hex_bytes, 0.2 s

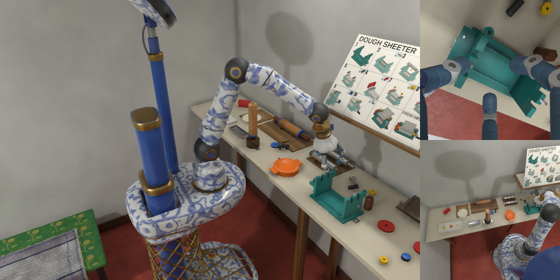R 422 779 1077, 29 95 8, 48 -8 -87, 49, tips 0 -33 146, 28 16 147, -28 16 147. Base. Camera 945, -4 51 86, 100 7 0

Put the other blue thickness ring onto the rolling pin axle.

7B65B17CA8137928EDA57800800800800800800800800800800800800
